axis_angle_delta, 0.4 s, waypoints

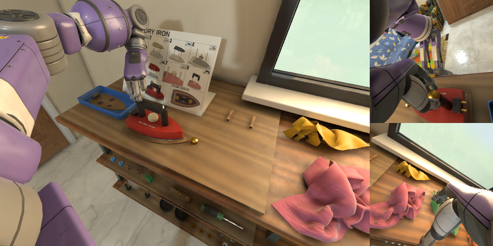R 462 -202 218, 0 0 -100, 100 0 0, 96, tips 15 -12 123, 21 106 124, 4 106 125, -13 107 122. L 425 480 149, 0 -1 -100, 69 72 0, 18, tips 16 -29 125, 24 -61 125, 6 -61 125, -11 -43 56. Base. Head 41 43. Camera 175 54 458, 55 48 -68, 65 -76 0

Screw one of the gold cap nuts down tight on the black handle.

right position: 0.0 0.0 0.0
left position: 0.0 0.0 0.0; rotation: 0.01 0.01 1.00 15.5; gripper: 2.4; thumb: -0.1 0.4 0.0; index: 0.0 -0.4 0.0; middle: 0.0 -0.3 0.0; ring: 0.0 0.0 0.0
base: 0.0 0.0 0.0
head: -0.1 0.0
